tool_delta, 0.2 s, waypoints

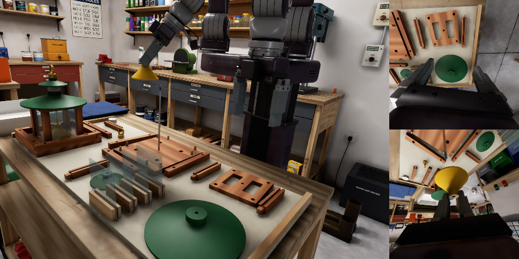R -149 45 798, -59 81 -4, 7 0 -100, 23. L 142 128 531, 0 100 0, 59 0 -81, 94. Base. Camera 1175, 2 31 95, 100 -7 0

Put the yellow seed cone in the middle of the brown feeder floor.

R525498474501501500477 L500500500 B500500500
